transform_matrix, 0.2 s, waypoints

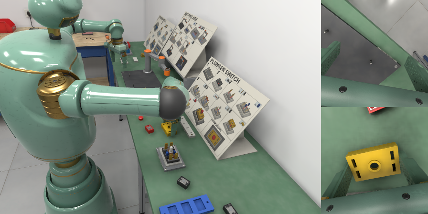R 466 -145 917, -1 0 -100, -3 100 0, 75. L 358 401 1027, 1 0 -100, -38 93 0, 110. Base. Camera 130 -827 1537, 32 77 -56, 93 -36 4
right matrix: -1.000 -0.030 -0.007 0.466 -0.030 1.000 0.003 -0.145 0.007 0.004 -1.000 0.917; gripper: 0.075
left matrix: -0.927 -0.375 0.011 0.358 -0.375 0.927 -0.001 0.401 -0.010 -0.005 -1.000 1.027; gripper: 0.110
base: 0.000 0.000 0.000

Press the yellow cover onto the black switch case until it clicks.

right matrix: -1.000 -0.021 -0.008 0.465 -0.021 1.000 0.003 -0.147 0.008 0.004 -1.000 0.930; gripper: 0.065
